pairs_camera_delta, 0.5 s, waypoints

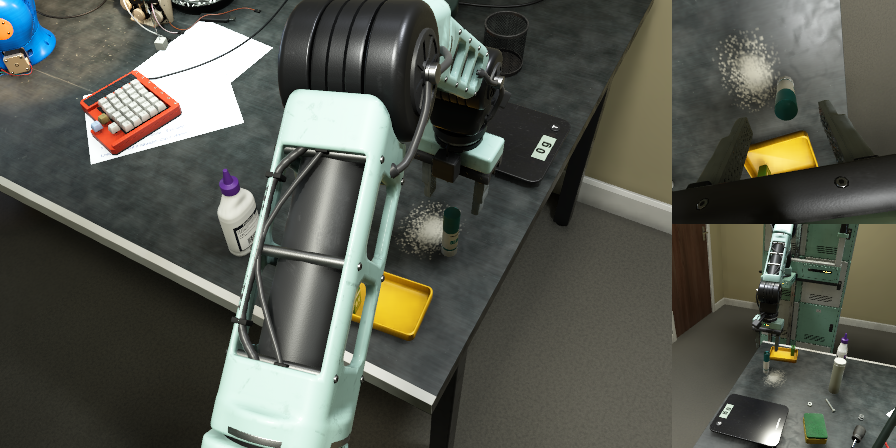R 171 -41 988, 8 63 78, 85 36 -38, 64. Camera 885, -8 -63 -78

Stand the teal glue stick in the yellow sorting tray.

position x=+3 y=+33 z=+38 rotation rx=+0.0 ry=+0.0 rz=-0.1
